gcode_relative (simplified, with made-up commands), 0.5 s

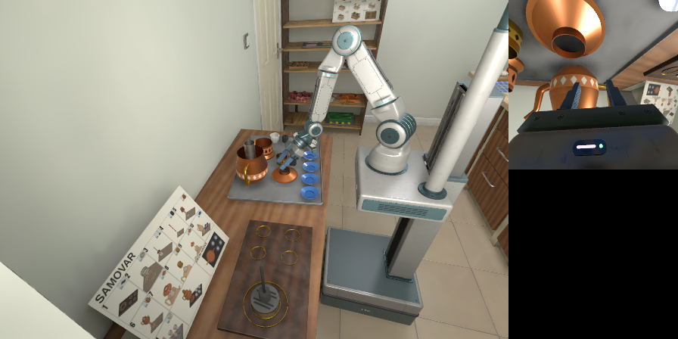R 508 26 116, 60 32 -73, -47 88 0, 48. Camera 304 965 827, 27 -75 -61, -96 -28 -8

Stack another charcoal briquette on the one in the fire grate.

G91 G1 X5.4 Y-118.7 Z-0.9 A0.2 B-0.4 C-7.0 S48.2
